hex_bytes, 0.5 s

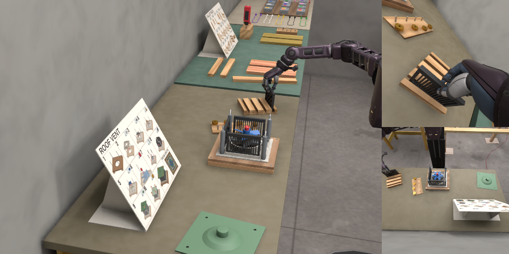R 397 858 2247, 0 100 0, -99 0 -13, 4, tips 13 29 105, 18 46 104, 2 46 103, -8 34 56, -17 33 50. Base. Camera 951, 1 43 90, 100 -2 0

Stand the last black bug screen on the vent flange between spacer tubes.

7FC7FA6B8807806816FFF800800800800800800800800800800800800800800800800800800
